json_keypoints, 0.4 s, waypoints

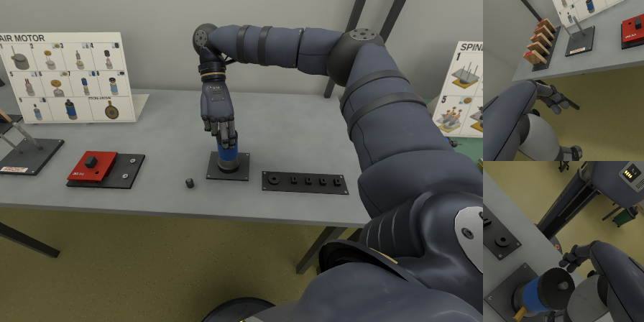R 498 -222 139, 0 1 -100, -94 34 0, 66, tips 15 6 125, 24 87 126, 6 87 126, -10 40 66, -22 39 59. L 435 431 222, 0 -1 -100, -100 0 0, 56, tips 15 -11 124, 24 -82 126, 7 -82 125, -10 -41 66, -21 -39 59. Base. Head -31 50. Camera 117 -39 528, 55 -33 -76, -52 -86 0
{"right": {"points": [497.8, -222.9, 258.7, 538.8, -236.7, 138.7, 457.5, -207.1, 138.7], "thumb": [14.6, 5.9, 124.6], "index": [23.8, 87.3, 125.7], "middle": [6.2, 87.4, 125.5], "ring": [-9.8, 40.3, 66.1], "little": [-21.7, 39.1, 59.3]}, "left": {"points": [435.5, 432.4, 341.6, 397.5, 431.3, 221.6, 473.2, 431.6, 221.6], "thumb": [15.2, -11.2, 124.4], "index": [23.8, -81.8, 125.6], "middle": [6.5, -81.8, 125.4], "ring": [-10.2, -40.6, 66.3], "little": [-21.1, -38.8, 59.5]}, "base": [0.0, 0.0, 0.000], "head": [-0.545, 0.870]}

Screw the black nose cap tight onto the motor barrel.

{"right": {"points": [497.4, -222.8, 258.3, 536.3, -236.9, 138.4, 459.3, -208.6, 138.2], "thumb": [14.6, 10.9, 124.6], "index": [23.8, 82.9, 125.7], "middle": [6.2, 81.5, 125.6], "ring": [-9.8, 40.3, 66.0], "little": [-21.5, 39.1, 59.4]}, "left": {"points": [435.0, 432.0, 341.9, 397.1, 430.9, 222.0, 472.8, 431.2, 221.9], "thumb": [15.2, -11.3, 124.4], "index": [23.8, -82.0, 125.6], "middle": [6.6, -82.0, 125.4], "ring": [-10.3, -40.6, 65.9], "little": [-21.1, -38.9, 59.0]}, "base": [0.1, 0.1, 0.000]}
